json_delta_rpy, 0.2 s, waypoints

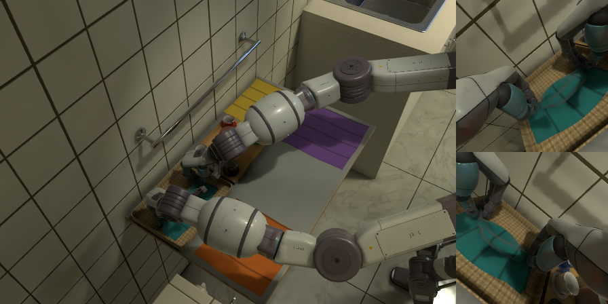R 946 211 31, 0 0 -100, 100 -6 0, 0, tips 22 50 151, 29 70 154, 6 70 153. L 986 385 40, -1 1 -100, -92 40 1, 0, tips 22 -48 152, 29 -68 155, 6 -65 153. Base. Camera 507 987 1278, 24 -58 -78, -94 -35 -2

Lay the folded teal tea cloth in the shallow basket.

{"right": {"position": {"x": 4.5, "y": -1.2, "z": -2.0}, "rotation": {"roll": -0.4, "pitch": -0.5, "yaw": -0.5}, "thumb": {"thumb_x": 0.3, "thumb_y": 8.3, "thumb_z": -3.0}, "index": {"index_x": -0.1, "index_y": -6.4, "index_z": -2.1}, "middle": {"middle_x": 0.2, "middle_y": -1.4, "middle_z": -0.7}}, "left": {"position": {"x": 4.4, "y": -1.1, "z": -3.0}, "rotation": {"roll": 0.2, "pitch": -0.2, "yaw": 0.0}, "thumb": {"thumb_x": 1.0, "thumb_y": -11.9, "thumb_z": -4.0}, "index": {"index_x": -0.5, "index_y": 9.6, "index_z": -3.4}, "middle": {"middle_x": 0.0, "middle_y": 1.5, "middle_z": -0.7}}}
